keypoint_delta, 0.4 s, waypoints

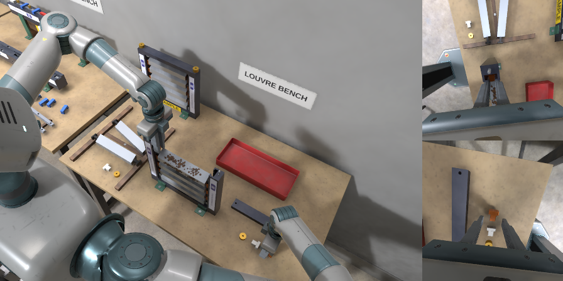R 239 1110 386, -3 100 2, -53 0 -85, 54. L -157 907 677, 0 100 0, 53 0 85, 15. Base. Camera 1902, 3 79 62, 100 -3 0

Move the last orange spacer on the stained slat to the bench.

R455353542501501500500501500 L489390505492500488508500513 B500500500
